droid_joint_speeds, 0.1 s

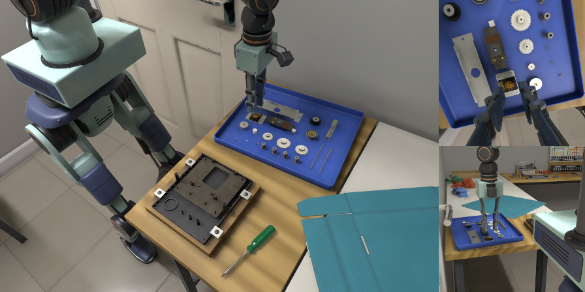R joints -4 40 28 114 -33 33 53, 430 202 66, 1 0 -100, 1 -100 0, 26. Torso joints 388. Base. Camera 701 -335 585, -39 52 -75, 84 54 -6

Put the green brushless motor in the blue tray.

[0.56, -0.40, 0.23, 0.15, 0.27, 0.23, -0.54, 0.82, 0.000, 0.000, 0.000, 0.00]
